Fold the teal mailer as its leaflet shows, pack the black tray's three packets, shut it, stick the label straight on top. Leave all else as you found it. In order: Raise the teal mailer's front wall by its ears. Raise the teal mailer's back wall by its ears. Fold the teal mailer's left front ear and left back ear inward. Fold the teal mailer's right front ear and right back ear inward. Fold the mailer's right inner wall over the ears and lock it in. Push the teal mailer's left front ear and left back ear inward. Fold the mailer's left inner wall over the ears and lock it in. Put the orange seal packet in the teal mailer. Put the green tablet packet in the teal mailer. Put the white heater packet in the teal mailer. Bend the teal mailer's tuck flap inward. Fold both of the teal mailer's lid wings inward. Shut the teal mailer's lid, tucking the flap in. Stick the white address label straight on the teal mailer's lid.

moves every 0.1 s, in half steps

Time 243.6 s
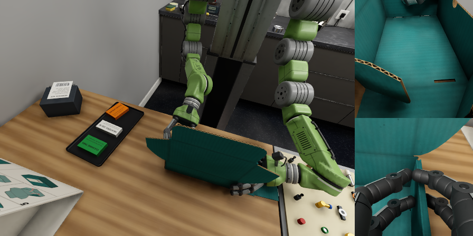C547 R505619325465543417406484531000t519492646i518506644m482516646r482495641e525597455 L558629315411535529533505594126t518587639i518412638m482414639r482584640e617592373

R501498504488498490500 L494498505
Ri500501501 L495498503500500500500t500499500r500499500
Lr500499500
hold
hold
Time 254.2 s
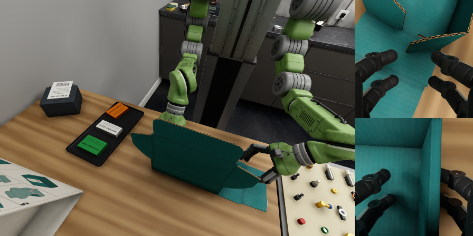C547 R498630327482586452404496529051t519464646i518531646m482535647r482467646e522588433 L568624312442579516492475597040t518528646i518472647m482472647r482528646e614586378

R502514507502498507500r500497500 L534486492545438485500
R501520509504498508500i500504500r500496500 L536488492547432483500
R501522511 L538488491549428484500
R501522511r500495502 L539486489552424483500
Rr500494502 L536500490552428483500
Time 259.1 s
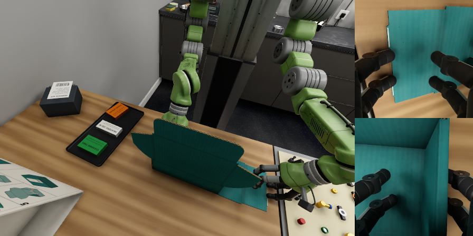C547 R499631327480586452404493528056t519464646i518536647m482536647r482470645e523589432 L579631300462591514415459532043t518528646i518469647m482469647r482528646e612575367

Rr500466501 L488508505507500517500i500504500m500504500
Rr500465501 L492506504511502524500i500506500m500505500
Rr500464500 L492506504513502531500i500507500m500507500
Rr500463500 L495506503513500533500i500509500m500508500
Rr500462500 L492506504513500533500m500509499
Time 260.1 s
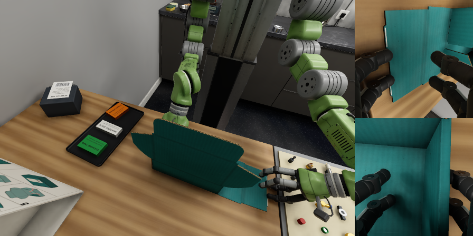C547 R499631327480586452404493527056t519464646i518536647m482536647r482468645e523589432 L581628299433570525435429525046t518528646i518466648m482466648r482528646e620571359

Rr500462499 L481476509i500517498m500516498
Rr500462498 L474468511503500505500i500518497m500517497
L469466513i500519497m500518497
L466468515i500517497m500516497
Ri500497500r500470499 L462476515
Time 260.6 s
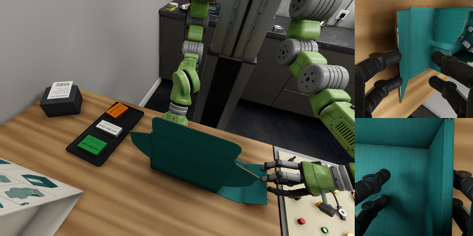C547 R499631328481586452404494527058t519464646i518538647m482536647r482460645e522589432 L578620300433570525435429525034t518528646i518477645m482477645r482528646e619568361

Ri500497500r500472500 L462482515504502508500i500504499m500504500
Ri500497500r500474500 L478488510i500498501m500497501
Rr500475501 L516498495501500498500i500494502m500493502
Rr500477501 L548518481497500489500i500492502m500491502
Rr500478502 L553554479493500483500i500490502m500490502
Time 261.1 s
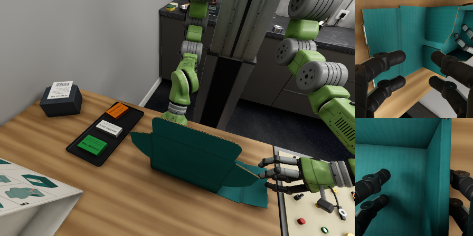C547 R498630328481586452404495527056t519464646i518536647m482536647r482459646e522588433 L577617300434571525434430526030t518528646i518481645m482480645r482528646e619566361

Rr500479502 L541574483493500483500i500491501m500492501
Rr500480502 L519552491495500488500i500494501
Ri500497499r500480501 L506518495
Ri500496499r500480501
Rr500481501 Li500499500
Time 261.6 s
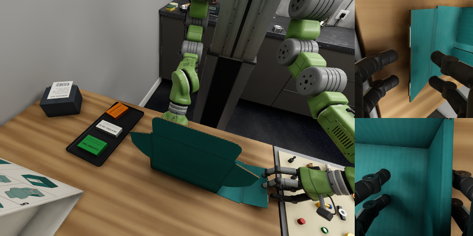C547 R499630328482586452404495527057t519464646i518538647m482536647r482461647e522588432 L583628298440577523428436528039t518528646i518473647m482473646r482528646e620570360

Ri500495499
Rr500482502
L501502496
Ri500494500r500483502
Rr500484502
hold
Ri500493499r500484502
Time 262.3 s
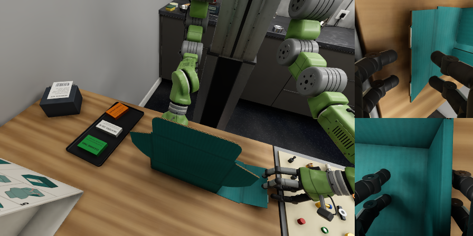C547 R499630328482586452404495527057t519464646i518538647m482536647r482461647e522588432 L583628298440577522428436528040t518528646i518472647m482473646r482528646e620570360

Rr500485502 L499502497
Rr500486502 L487508502
Ri500493499 L470514509
Ri500492499r500487502 L460512515501500503500
L460502515502500507500
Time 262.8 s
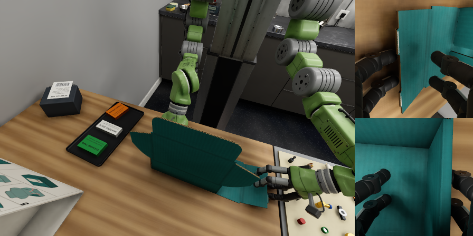C547 R499630328482586452404495527057t519464646i518537647m482536647r482461647e522588432 L577629300439576523429435528040t518528646i518472647m482473646r482528646e617572361

L469486511505500510500
Rr500488503 L482472509507500513500
Ri500491499r500489503 L487456508505500516500
Ri500491498r500489502 L486444510509500519500e506494506
Rr500490502 L481440515511500526500e508498502
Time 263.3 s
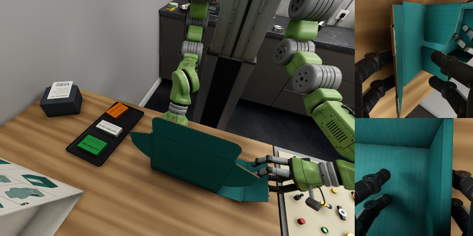C547 R499630328482586452404495527057t519464646i518538647m482536647r482462647e522589432 L572620303431567526437426524040t518528646i518472647m482472646r482528646e617570363

L472438514514500536500e508496500
Ri500490498 L465442518515500538500i500501500e504500501
Rr500491503 L461450524515500534500m500501500e498508508
L457460524513500533500i500502500
Ri500489499r500492503 L452470521514500536500e492518506
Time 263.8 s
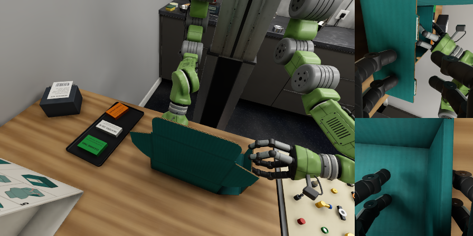C547 R499630328482586452404495527057t519464646i518538646m482536647r482462647e522588432 L562604309413537532466407514040t518528646i518471647m482472646r482528646e618571365

Re503512503 L450480518513502533500e488524505
L453486517511502526500i500502500
Ri500488499r500493503 L456490514509500519500
L460496513506500514500
Rr500493502 L462500513503500509500
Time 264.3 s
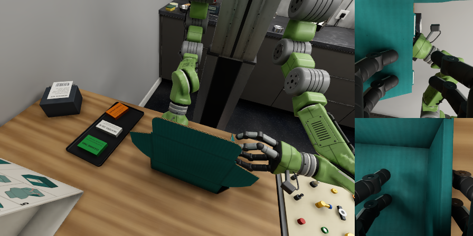C547 R499630328482586452404495527057t519464646i518537647m482536647r482462647e522589432 L550600314408517535485401506038t518528646i518473647m482472646r482528646e615575366

Ri500487498r500494502 L462506513503500505500
L477520501i500499500
L501536484499500497500
Ri500487498r500496503 L515546473495490494500i500498500
L516548469492476491500i500497500m500498500
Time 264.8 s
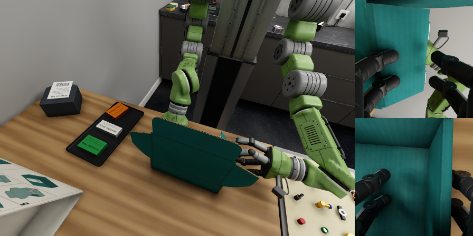C547 R499630328482586452404495528057t519464646i518537647m482536647r482461646e522589432 L547606312407517533484401507038t518528646i518474646m482474646r482528646e613577365

Rr500497503 L510544474488468486500m500497501
L500538479483468480500m500494502
Ri500486498 L490530484481468475500i500498501m500490503
Ri500485497r500497502 L485524487478470470500m500485505
L480516492475474467500i500501500m500483505
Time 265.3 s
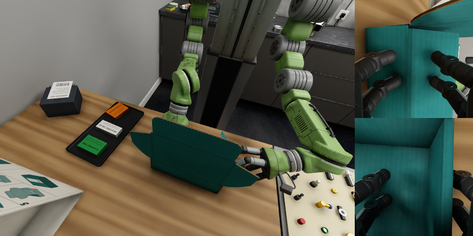C547 R499630328482586452404495528057t519464646i518538647m482536647r482462647e522589432 L548616306409540501460410516041t518528646i518471647m482472647r482529646e615584380

L479510493473476464500i500501500m500488503r500499500
Ri500484497 L482506497473478464500
Rr500499503 L484504497473482464500m500502499r500498500
L484506497471484464500m500506498
L485508500471486464500m500507498r500497500
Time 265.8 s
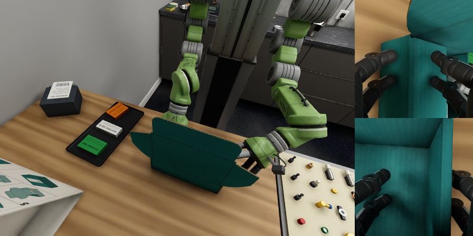C547 R499630328482586452404495528057t519464646i518537647m482536647r482462647e522589432 L545617305425562476434430526040t518528646i518472647m482468647r482530646e612586393

Rr500500503 L487508500471488464500
Ri500484497 L487508500473490466500m500502500r500496500
Rr500501502 L490506499482494478500
hold
Rr500502502 L499504497499498497500m500501500
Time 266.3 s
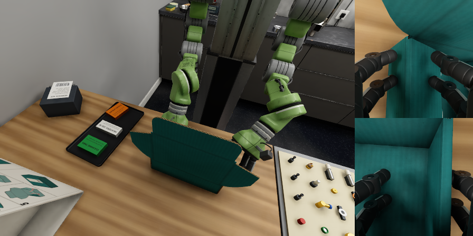C547 R499630328482586452404496528057t519464646i518537647m482536647r482462647e522589432 L543618305442571459418452532040t518528646i518472647m482471647r482528646e610587399

Ri500483497 Lr500498501
hold
Rr500503502 Lt500499500i500501500r500498500
L496506499485498487500t500494500i500507500r500499500
L491508501466494468500t500488500i500512500m500501500r500500499
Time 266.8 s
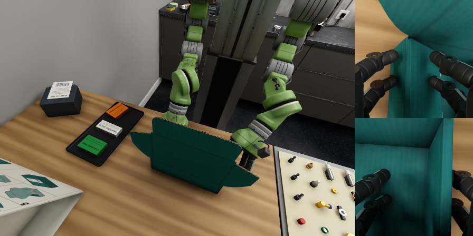C547 R499630328482586452404496528057t519464646i518537647m482536647r482462647e522589432 L543618305448571453415460534033t518524646i518475647m482472647r482528647e610587400

Rr500504502 L489510503452492458500t500499500i500502499m500503499r500496499
Ri500482497 L491510503449492457500t500499499i500505498m500509498r500489498
Rr500505502 L495508503448494459500r500489498
L497508501447498462500t500495498i500508498m500511498r500487498
L501506503449502469500t500494499i500509498m500510498r500489498
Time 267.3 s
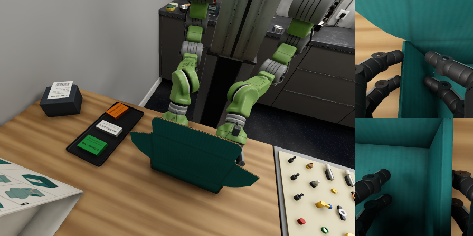C547 R499630328482586452404496528057t519464646i518537647m482536647r482462647e522589432 L542620305474555421407510537023t518519645i518481646m482480645r482520646e610593409

Rr500506502 L504504499457504478500t500494499i500509497m500509498r500489497
L505504497471504487500t500496499i500509497m500508498r500490497
Ri500481497 Lt500494499i500510497m500510497r500487496
Rr500507502 Lt500494499i500510497m500510497r500486496
Ri500481496 Lt500495498i500511496m500510496r500485495
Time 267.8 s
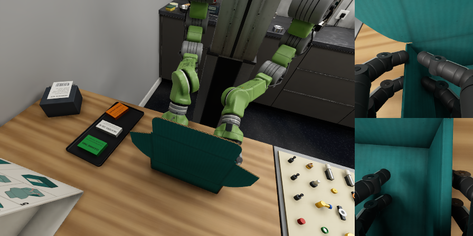C547 R499630328482586452404496528057t519464646i518537647m482536647r482462647e522589432 L543620305476542413409523536008t518510644i518486644m482486644r482517646e613597413

Lt500496498i500512495m500511496r500484494
Ri500480496r500508501 Li500513495m500512495r500482493
Lt500497499i500514494m500513495r500481493
L499504496i500515494m500514494r500480492
Rr500509501 Lt500498499i500515493
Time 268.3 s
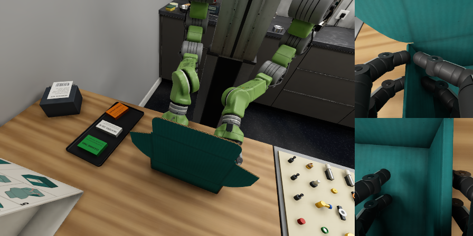C547 R499630328482586452404496528057t519464646i518537647m482536647r482462647e522589432 L543620305476542413409523535002t518506641i518488644m482488644r482517646e613597413

Lt500501500i500512495m500511495r500482493
Ri500479496 Lt500502501i500510496m500509497r500484494
Lt500503502i500508497m500508497r500485495
Rr500510501 Lt500501505i500506501m500512495r500491499
Lm500513494r500487495
Ri500479495
Ri500478495 Li500506501
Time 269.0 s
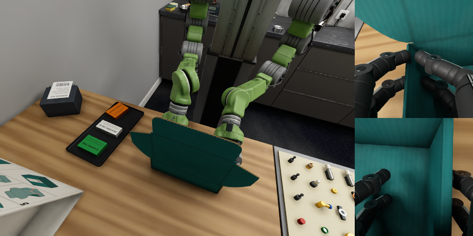C547 R499630328482586452404496528057t519464646i518537647m482536647r482462647e522589432 L543620305477542412409523535003t518508646i518488647m482488644r482517646e613597413

Rr500511501
Li500508499
Li500511496
Rr500512501
hold
Ri500477495
hold
Rr500513500
Ri500477494
hold
Ri500476494 L495508496504500493500
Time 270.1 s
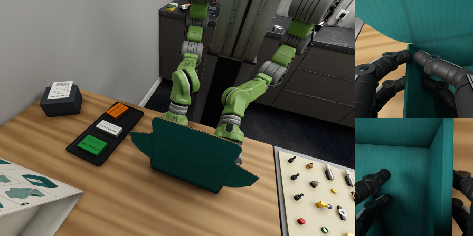C547 R499630328482586452404496528057t519464646i518537647m482536647r482463646e522589432 L543619305477542412409523535002t518508647i518489648m482488644r482518646e613597413

Rr500514500 L495514496505498489500
L495520496502498486500i500505497
L495524496503500484500i500508496
Ri500475494 L495526496502500486500i500511495
L497526495i500513495r500488496
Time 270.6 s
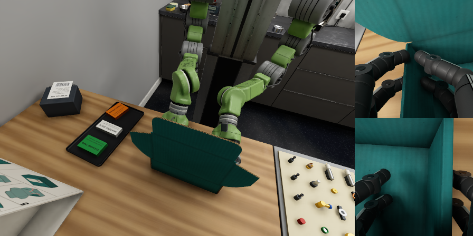C547 R499630328482586452404496528057t519464646i518537647m482537647r482463647e522589432 L542620305483544412411532533005t518508647i518487647m482487644r482517645e611596411

Rr500515500 L501520496502502501500
L503512497500504508500r500487495
L504506495500504515500
Ri500474494 L503502497502502515500
Rr500516500 L501502496503502511500
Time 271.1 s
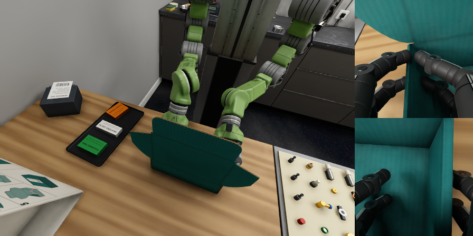C547 R499630328482586452404496528057t519464646i518537647m482537647r482463647e522589432 L543620305476541412409523535002t518508647i518490647m482489643r482517645e613597413

L499502496
L499502497
L499502497500500500500i500511495
Ri500473493
Rr500517499
L499506497
L499512497501500496500
L499518497502500492500
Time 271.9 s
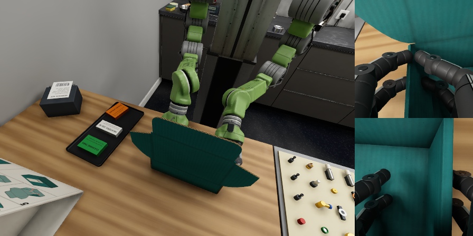C547 R499630328482586452404496528057t519464646i518537646m482536647r482463646e522589432 L543620305476541412409522535001t518508647i518491646m482489643r482517645e614597413

Ri500472493r500517499 L498526499504500489500
Rr500517499 L498530499504500489500
L501534498505498489500i500513495
L501536498507498490500i500512495
L501540498508500488500
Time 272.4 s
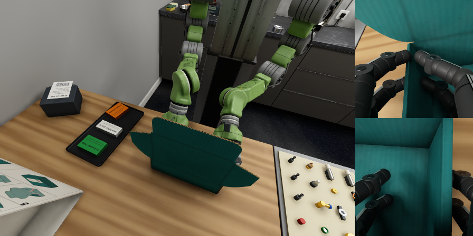C547 R499630328482585451404496529056t519464646i518537646m482536647r482464646e522589432 L543620305480542412410528534003t518508647i518489646m482489643r482516645e612597412

L503544499508500488500i500513495
Ri500472493 L503546499505500489500
Rr500516500 L503550499505500491500
L503552499
L503550499
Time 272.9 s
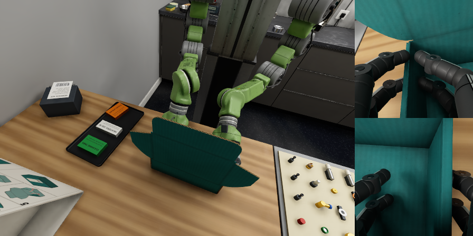C547 R499630328482585451404496529056t519464646i518537647m482536647r482464647e522589432 L543621305482542411411532533005t518508647i518487646m482490643r482513644e611597411

Lr500490496
Lr500489495
Ri500471493
Lr500489495
L504546501r500488495
L504534501
Ri500471492r500515499 L502520501
L500506500505502504500
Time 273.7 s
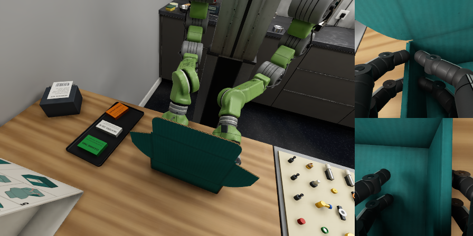C547 R499630328482586452404496528056t519464646i518537647m482536647r482464647e522589432 L543621305482543411411532533004t518508647i518487646m482490643r482512644e611597411

L498496499503504511500
L496494501500504515500r500487494
Rr500515499 L496494501498502514500i500513495
Li500512495
Ri500470492 L494496500499502504500m500511495
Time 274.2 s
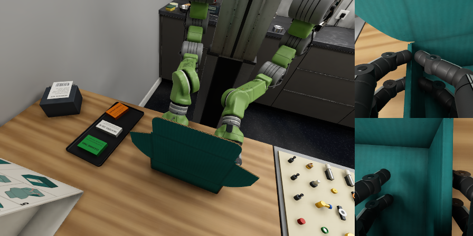C547 R499630328482586452404496528056t519464646i518537647m482536647r482464646e522589432 L543620305477541412409524535002t518508647i518490646m482490643r482512644e613597413

hold
hold
L493492502495502496500
Rr500514500 L493490502490502493500
L491488501488504492500
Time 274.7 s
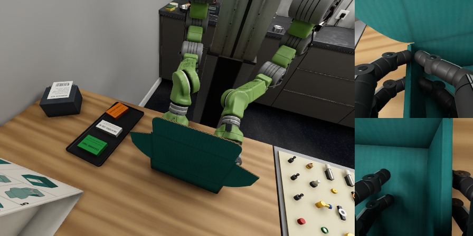C547 R499631328481586452404495529056t519464646i518536646m482536647r482465646e523589432 L543620305477539411410527535000t518508647i518491646m482490643r482512644e614598413

L494490500492504493500
Rr500513501 L494492500493502496500
Rr500512501
L496492499
hold
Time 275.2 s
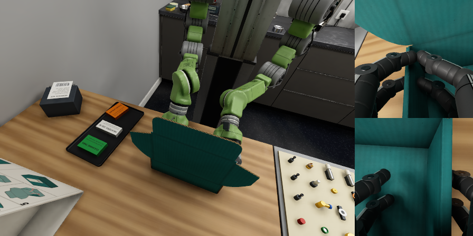C547 R499630328481586452404495529056t519464646i518536646m482536647r482465646e523589432 L543619305477537410412531535000t518509647i518496644m482488644r482511643e614598414

L496494499499500502500
Rr500511501 L497498495510496507500
L498502493522494511500
L497508495518496510500
Rr500511501 L499518497
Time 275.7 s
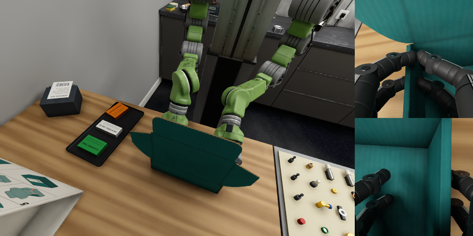C547 R499630328482586452404495529055t519464646i518536647m482536647r482465646e522589432 L543620305477545414409522536000t518509647i518496644m482488644r482510643e612596412

L499524497
Rr500510501 L499528497
L499532497r500490495
L499534497r500489495
Ri500472492 L501536498
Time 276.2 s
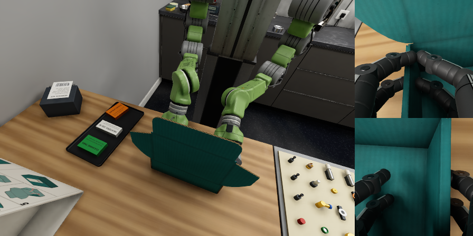C547 R499630328482586452404496529055t519464646i518535647m482536647r482465647e522589432 L543620305477543413409521535000t518509647i518496643m482487643r482509642e612597412

Rr500509500 L501538496r500489495
L501538496
L501540498
L501542498
hold
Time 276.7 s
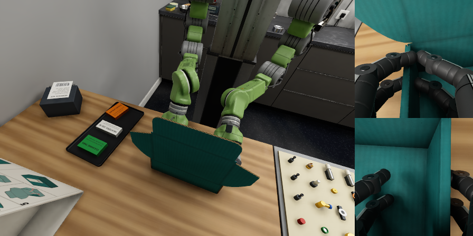C547 R499630328481585451404495529055t519464646i518535647m482536647r482465646e522589432 L542620305476543413409522535000t518509647i518497643m482486643r482507642e612597412

Ri500473492r500508500 L503544497
L503546497
L503550497
Rr500508501 L503552497
L503552497
